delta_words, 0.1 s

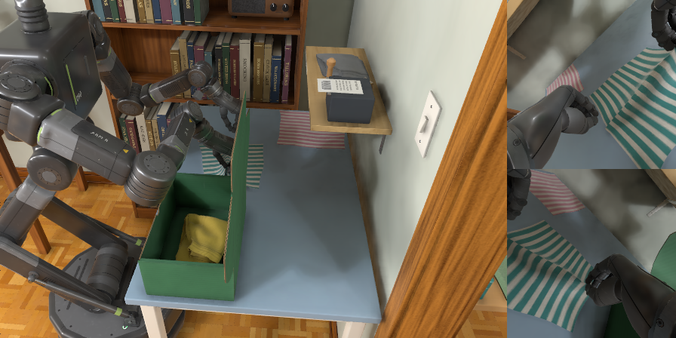R -74 793 1016, 2 100 0, 100 -2 10, 0, tips 16 44 121, 21 58 125, 4 58 124, -12 54 121, -28 57 109. L -66 792 1231, 2 100 0, -98 2 18, 0, tips 15 -43 124, 21 -54 126, 4 -53 125, -13 -52 122, -28 -54 110. Base. Camera 1623, 1 62 78, 100 -1 0

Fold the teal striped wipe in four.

R right 0t500508497i500493498m500499500r500500500l500500500 L down 3 near 2 cw 1 open 42t500529501i501477501m500473501r500471500l498474500 B500500500
